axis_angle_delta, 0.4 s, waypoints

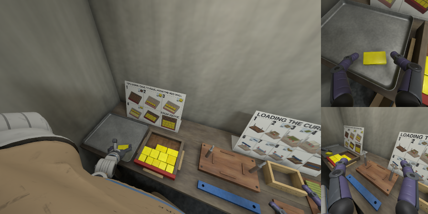R 359 -275 259, 63 77 -14, 77 -63 -1, 126, tips 0 -74 146, 0 74 147. L 234 423 56, 59 44 -68, 60 -80 0, 78, tips 0 48 146, 0 -47 147. Base. Head 33 45. Camera 79 43 730, 59 39 -71, 55 -84 0

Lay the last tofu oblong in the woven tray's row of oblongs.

right position: 0.0 0.0 0.0; rotation: -0.92 -0.38 -0.03 0.1
left position: 0.0 0.1 -0.1; rotation: 0.02 0.00 -1.00 9.6; gripper: 6.7; thumb: 0.0 -0.6 0.0; index: 0.0 0.5 0.0
base: 0.0 0.0 0.0
